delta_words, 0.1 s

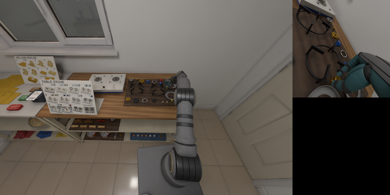R 191 616 667, 0 100 0, -47 0 88, 4, tips 13 27 104, 13 50 105, 5 38 53. Base. Head -6 49. Camera 753, 0 75 66, 100 0 0

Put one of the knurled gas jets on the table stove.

R right 7 away 16 cw 11 close 4t501511497i502490497m500500500
